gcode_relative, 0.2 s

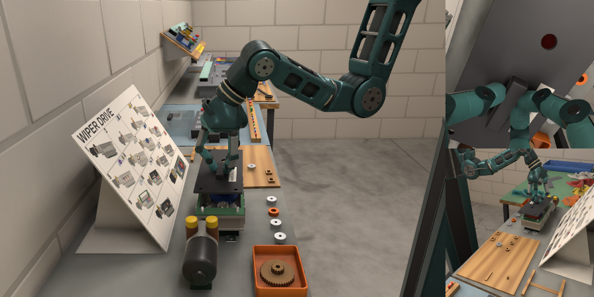R 392 237 993, 0 -1 -100, -95 -32 0, 7, tips 0 -23 152, 5 3 151, -5 3 152. Base. Camera 124 873 1329, 36 -85 -39, -92 -39 -2

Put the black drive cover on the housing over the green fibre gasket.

G91 G1 X-2.4 Y7.5 Z-0.9 A0.0 B-0.1 C2.3 S29.3
